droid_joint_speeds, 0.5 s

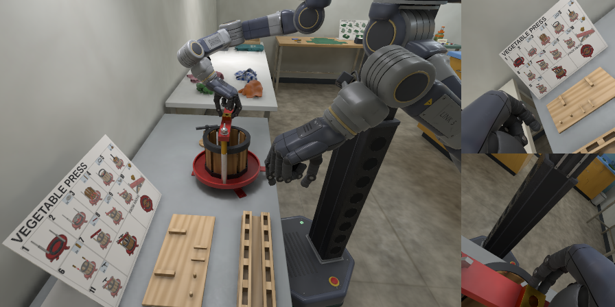R joints 28 76 -92 76 112 -99 -111, 395 -102 289, -2 1 -100, -94 33 2, 29, tips 15 23 125, 23 67 125, 6 67 125, -10 43 57, -22 42 51. L joints 105 55 -71 117 73 -84 -14, 364 381 363, 0 -1 -100, -97 26 0, 30, tips 15 -16 124, 15 -78 125, 6 -44 74, -10 -40 66, -21 -39 59. Torso joints 711. Base. Camera 548 718 666, -17 -82 -55, -98 19 1

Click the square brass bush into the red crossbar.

[0.00, 0.00, 0.00, 0.00, 0.00, 0.00, 0.00, 0.67, -0.002, -0.016, 0.002, 0.001, 0.011, 0.001, 0.001, 0.013, 0.004, 0.000, 0.000, -0.002, -0.001, 0.000, -0.002, 0.00, 0.00, 0.00, 0.00, 0.00, 0.00, 0.00, 0.69, 0.000, 0.000, 0.000, 0.000, 0.000, 0.000, 0.000, 0.000, 0.000, 0.000, 0.000, 0.000, 0.000, 0.000, 0.000, 0.000, 0.000, 0.000, 0.000]
